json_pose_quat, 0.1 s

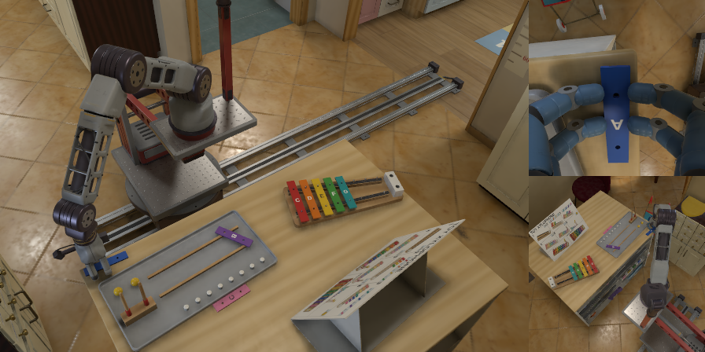R 671 -509 -1, 1 0 -100, -100 7 -1, 20, tips 18 -19 130, 18 18 130, -18 18 130, -18 -18 130. Base. Camera 1509 -539 1204, -54 39 -75, 56 83 2
{"arm": {"position": [0.671, -0.509, -0.001], "rotation": [0.002, -0.681, 0.732, -0.002], "gripper": 0.020, "thumb": [0.018, -0.019, 0.130], "index": [0.018, 0.018, 0.130], "middle": [-0.018, 0.018, 0.130], "ring": [-0.018, -0.018, 0.130]}, "base": [0.000, 0.000, 0.000]}

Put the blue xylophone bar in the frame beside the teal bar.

{"arm": {"position": [0.672, -0.506, 0.009], "gripper": 0.005, "thumb": [0.018, -0.016, 0.129], "index": [0.018, 0.013, 0.129], "middle": [-0.018, 0.014, 0.128], "ring": [-0.018, -0.014, 0.129]}}
